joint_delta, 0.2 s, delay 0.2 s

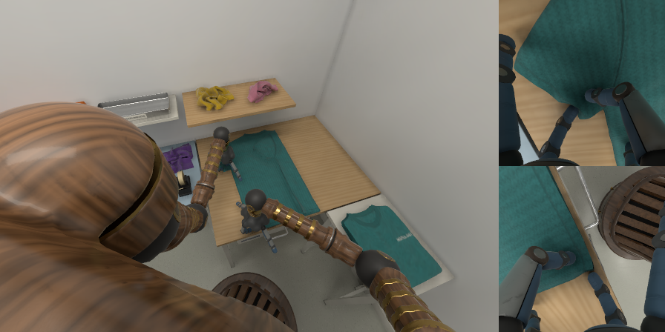R joints 1 41 -93 95 40 -92 -68, 374 209 798, 1 0 -100, -95 31 -1, 37, tips 0 -28 178, 146 0 158, 0 29 178, -142 0 161. L joints 57 18 -33 88 5 -100 149, 576 572 796, 2 10 -100, 99 -12 0, 23, tips 0 21 176, 133 0 168, 0 -22 177, -139 0 164. Torso joints 461. Base. Head 35 52. Camera 95 45 1699, 50 35 -79, 57 -82 0

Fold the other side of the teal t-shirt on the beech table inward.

R502499502495506504493477t500513494i493500506m500482491r502500502 L498500497496492506503510t500506504i512500490m500496503r492500492 T499 B500500500
